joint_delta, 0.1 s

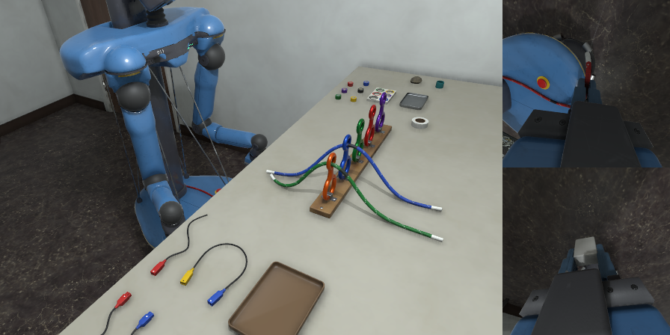R joints 33 -4 115 -1 -107 10, 360 -399 433, 5 -5 -100, -68 -73 0, 39. L joints 2 -23 117 -5 -109 95, 230 240 361, -26 8 -96, 96 14 -25, 8. Torso joints 276. Base. Camera 1110 -989 1442, -48 67 -56, 83 55 -6

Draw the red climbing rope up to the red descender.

R500500500500500500462 L533517510487513383492 B500500500
